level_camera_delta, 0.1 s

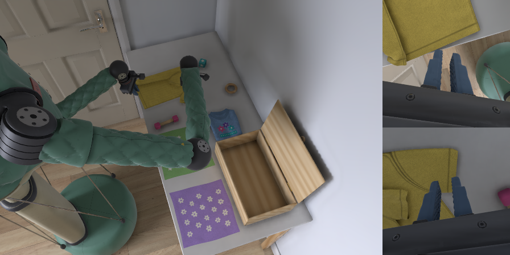R -17 1297 979, 0 100 0, 11 0 -99, 17. L -294 1287 977, 22 97 13, -23 18 -96, 13. Base. Camera 2155, -1 86 51, 100 1 0

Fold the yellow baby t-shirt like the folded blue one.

R501506500500507500502 L515505489495483504500
